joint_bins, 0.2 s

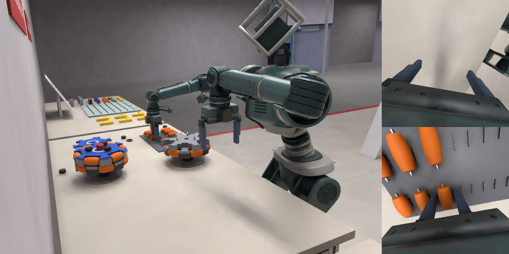R joints 86 64 -96 77 91 -81 -1, 495 -449 17, 0 1 -100, -25 97 1, 42. L joints 113 61 -95 130 -72 94 -6, 330 219 173, 0 -1 -100, -96 -27 0, 110. Torso joints 358. Base. Camera 587 1139 480, -17 -95 -26, -98 19 -4

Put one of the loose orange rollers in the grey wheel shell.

128 128 128 128 128 128 128 4 128 128 128 128 128 128 128 255 128 128 128 128
